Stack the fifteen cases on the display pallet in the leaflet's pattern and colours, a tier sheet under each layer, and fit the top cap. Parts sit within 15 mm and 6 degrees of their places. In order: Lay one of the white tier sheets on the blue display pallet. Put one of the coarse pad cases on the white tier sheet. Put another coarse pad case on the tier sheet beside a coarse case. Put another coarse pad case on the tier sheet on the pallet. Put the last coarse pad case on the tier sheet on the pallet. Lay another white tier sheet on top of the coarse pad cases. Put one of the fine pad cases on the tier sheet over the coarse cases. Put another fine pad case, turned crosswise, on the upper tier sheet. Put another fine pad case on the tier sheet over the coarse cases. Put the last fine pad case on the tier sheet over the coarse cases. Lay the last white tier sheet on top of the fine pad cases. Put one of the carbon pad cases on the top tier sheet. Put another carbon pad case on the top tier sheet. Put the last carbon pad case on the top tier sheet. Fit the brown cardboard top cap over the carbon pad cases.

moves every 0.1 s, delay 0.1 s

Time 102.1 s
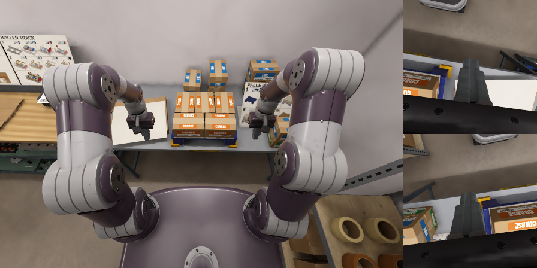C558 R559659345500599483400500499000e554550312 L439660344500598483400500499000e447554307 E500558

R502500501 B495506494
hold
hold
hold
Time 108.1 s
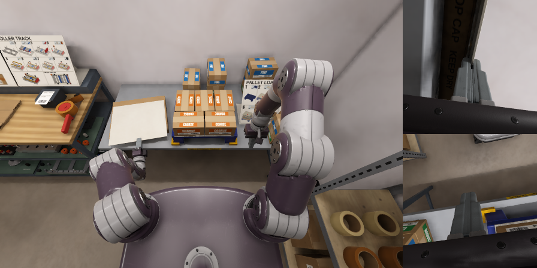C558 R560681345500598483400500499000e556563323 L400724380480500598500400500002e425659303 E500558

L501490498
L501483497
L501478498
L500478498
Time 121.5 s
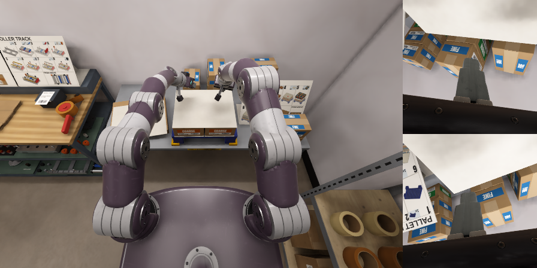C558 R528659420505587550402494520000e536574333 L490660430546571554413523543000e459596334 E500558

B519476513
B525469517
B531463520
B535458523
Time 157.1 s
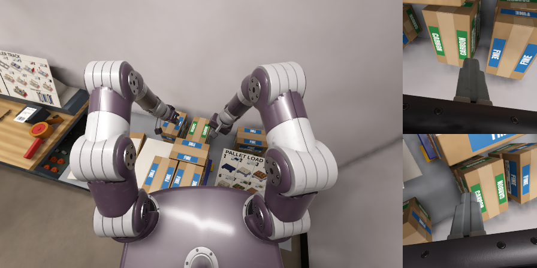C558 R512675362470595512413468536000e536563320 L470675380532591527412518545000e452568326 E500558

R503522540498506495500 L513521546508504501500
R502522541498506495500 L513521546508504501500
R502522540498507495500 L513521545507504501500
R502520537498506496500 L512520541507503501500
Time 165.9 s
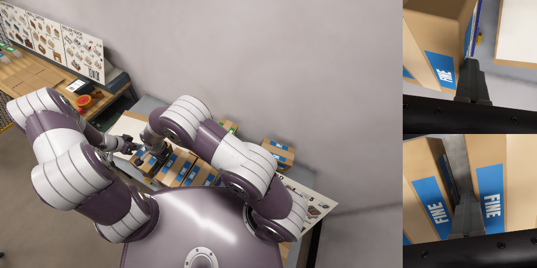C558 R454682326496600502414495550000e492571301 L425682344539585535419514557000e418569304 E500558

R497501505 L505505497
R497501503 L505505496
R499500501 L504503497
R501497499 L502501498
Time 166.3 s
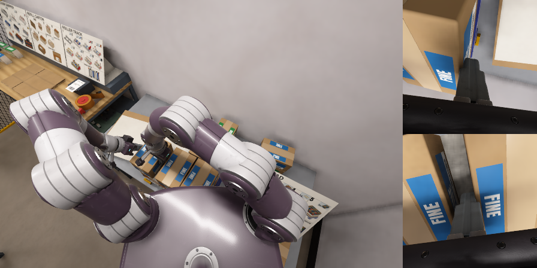C558 R454684327495600502413495549000e492572302 L425684345539585535418514556000e418570305 E500558

R504496498502500501500 L500499499
R505496497 L499499500
R505490497 L499500500
R502483498 L499502500
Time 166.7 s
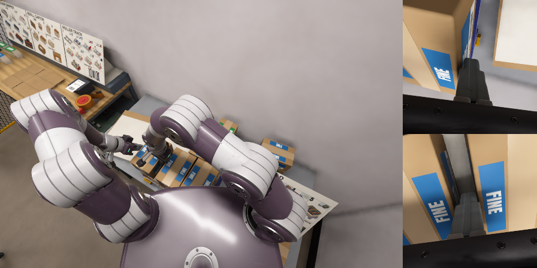C558 R455682326495600503413494549000e493569300 L424685345539585535419515556000e417571306 E500558

R501477499 L500503500
R502475499 L502503499
R506481497 L506502496
R510488494500500500500 L509500494
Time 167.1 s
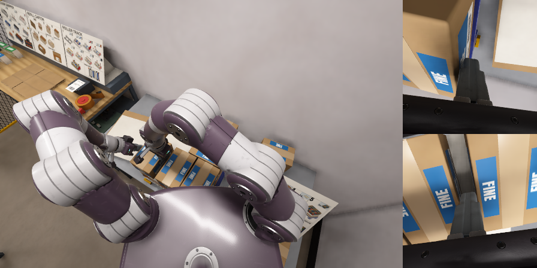C558 R456673326494600504413493549000e497563298 L425686345539585535419515556000e417572306 E500558

R511491493 L512499492
R512491493 L513499492
R512492493 L512499493
R510493494 L510499494
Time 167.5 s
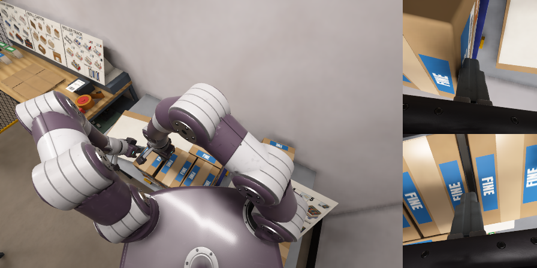C558 R461669323494600504413493549000e500558296 L429686342539585535419515556000e420571305 E500558

R506495496 L504498497
L499495500
L498488501
R502500499 L500480500
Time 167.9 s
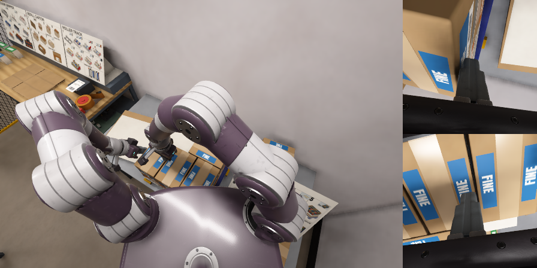C558 R462668322494600504413493549000e501557295 L430684342539585535419515556000e421569304 E500558

R504500499 L502471500
R509500500 L505466501499500500500
R519499502500499501500 L514471503498499500500
R529499506501498501500 L524481505497499500500
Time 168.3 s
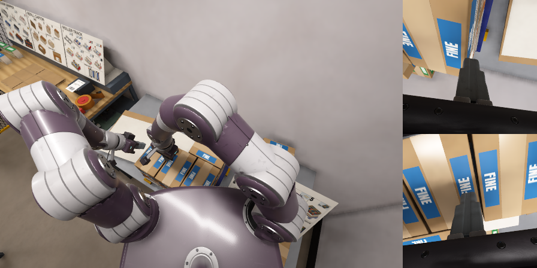C558 R464668323494600504413493549000e502557296 L431673342539586534418515556000e424561301 E500558

R540500510501497501500 L534491508495499500500
R549500512501496500500 L541497510494498499500
R553500513501496500500 L544499510494498499500
R553500512501496500500 L544500509494498500500
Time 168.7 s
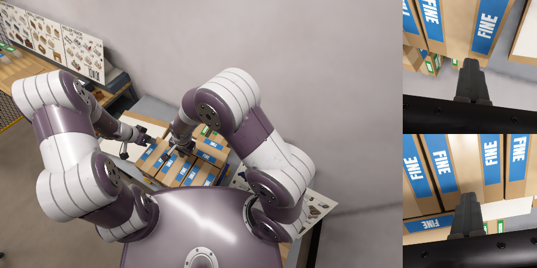C558 R482669327492600504411491544000e511553299 L446670346538588528417519552000e434556303 E500558

R553500512501496500500 L544500509494498499500
R554500512500496500500 L544499509494497499500
R554500513500497500500 L544499510494497499500
R554500513501497500500 L544499510494498499500
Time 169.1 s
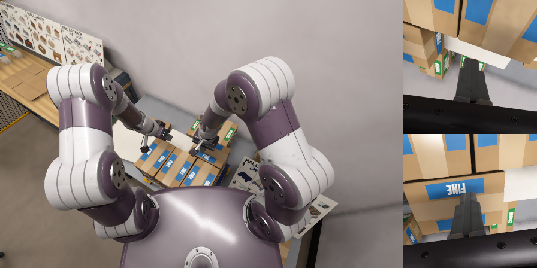C558 R507669334490599503408489538000e527550304 L467670351538590520415525546000e448556310 E500558

R554500513501496500500 L544499509494498499500
R553500512501496500500 L544499509494497498500
R553500512501496500500 L544499509495497498500
R553500513501496499500 L544499509495497498500
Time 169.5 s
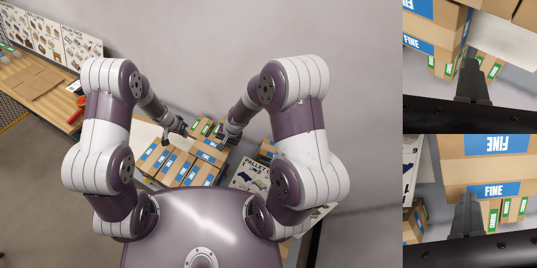C558 R529669340487599504406487533000e541550306 L486670356538592513413530540000e459557315 E500558

R553500513501497499500 L544500509494497498500
R553501513500497500500 L544500510494497498500
R553503513500496500500 L544502510494497498500
R552506514501496499500 L543505509494497497500
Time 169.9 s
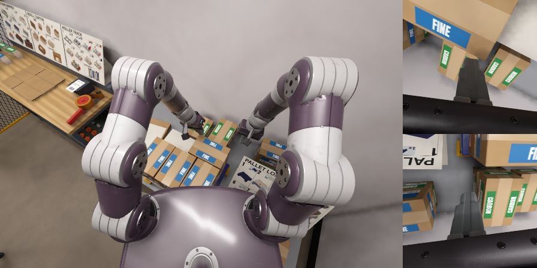C558 R552670346486599504405485527000e554553309 L505671360539592506412536533000e470561319 E500558

R550511513501496499500 L542511508494497497500
R548517512500496500500 L540516508495497497500
R547522512500497500500 L539522508495497498500
R546525513501497499500 L538525508495497498500
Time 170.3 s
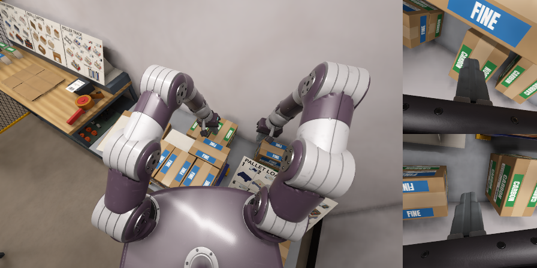C558 R573677352484599503404484522000e568562315 L523678364542591499412540525000e480571324 E500558

R545526513501497499500 L538526507495496497500
R544525512501497500500 L536525507496496497500
R540523510501497500500 L533523506496497497500
R535521509 L530521505497497497500
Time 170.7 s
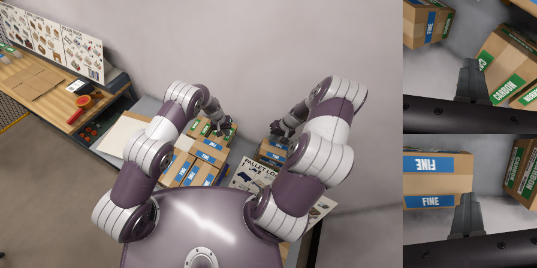C558 R591688357483598503403482517000e580575320 L538689366544590494412544518000e489587328 E500558

R525516507500498499500 L522516504498498498500
R516509505 L513510502499499498500
R508504502 L505504501
R502500500 L501500500500499499500
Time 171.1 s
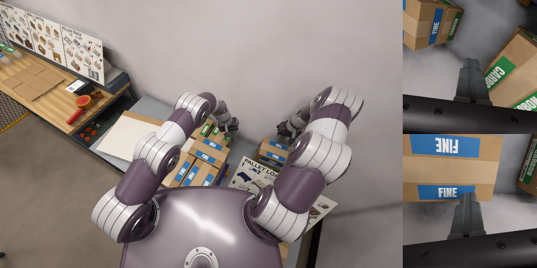C558 R599693359483598502403483516000e584582321 L545694368546589492413546515000e492595328 E500558

L499499499
hold
hold
hold
R498499500 L498499500
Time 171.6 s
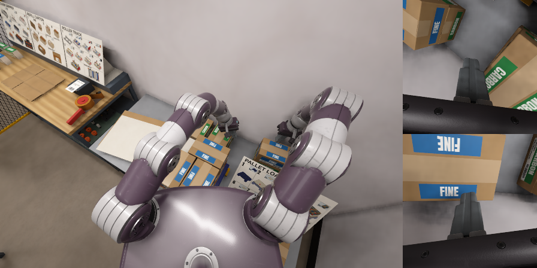C558 R600693360483599502403483516000e585583321 L546694368546588493413547514000e492596329 E500558

R498498500
R498498499
hold
hold
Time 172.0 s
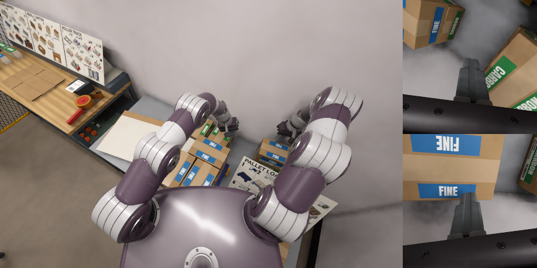C558 R599693360483599502403483516000e585582322 L545694368546588493413547514000e492596329 E500558

hold
B501500496
B504498482
B509496464
B513494449
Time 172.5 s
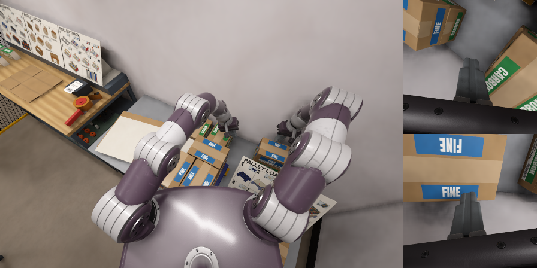C558 R600692360484599503403483516000e587583321 L546694369547588493413547514000e495596330 E500558

B514493442
B514493442
B513494449
B509496463
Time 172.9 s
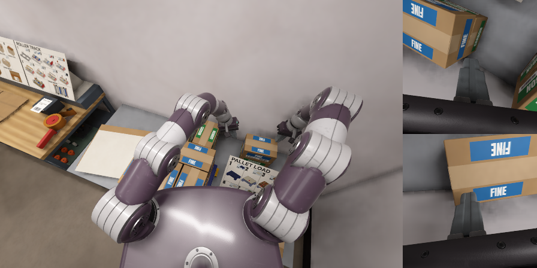C558 R599693360483599502403483516000e586582320 L545694368546588493413547514000e493596329 E500558

B504498481
hold
hold
hold
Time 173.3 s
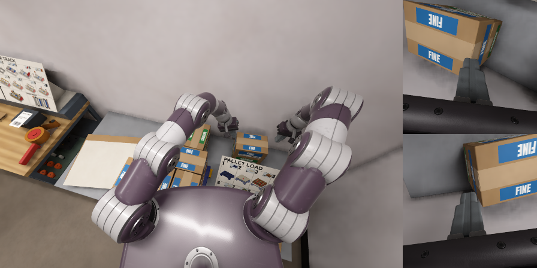C558 R599693360483599503403483516000e585582321 L545694368546588493413547514000e492595329 E500558

hold
hold
hold
hold
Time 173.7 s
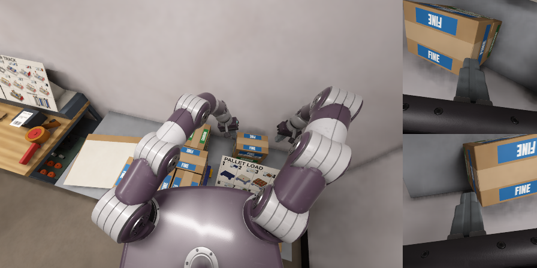C558 R600693360483599502403483516000e585582321 L545694368546588493413547514000e492596329 E500558

R498505498 L498505499
R498513497 L498513499
R498520497 L498520500
R499523497 L498523500
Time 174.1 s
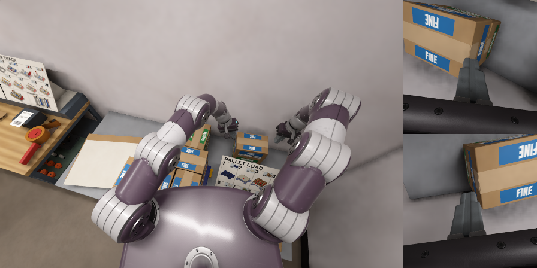C558 R599697359483599502403483516000e586586323 L545698368546588493413547514000e492600330 E500558

R499525497 L498525500
R498524498 L498524499
R498520498 L498520499
R498514499 L500514499
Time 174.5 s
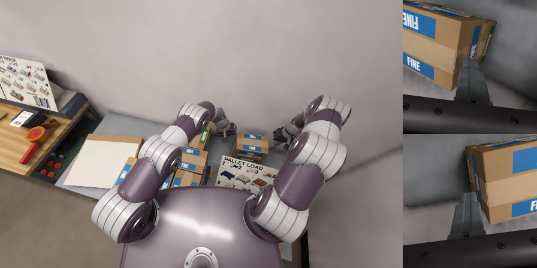C558 R599708359483599502403483516000e587595324 L545709368546588492413547514000e492610330 E500558

R494506500 L505507498
R488501501 L510501497
R487499501 L511499496
R488498501 L510498496
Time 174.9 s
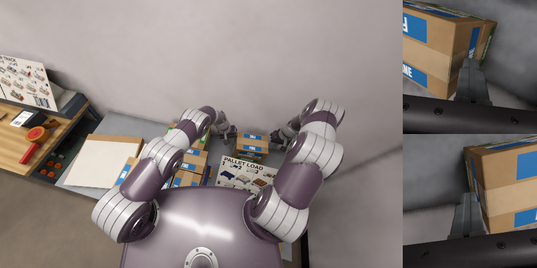C558 R596711359483599502403483516000e585596326 L548712368546588493413547514000e494614329 E500558

R492494500 L506494498
R493489499 L505489498
R494483499 L504482498
R494479498 L504477498
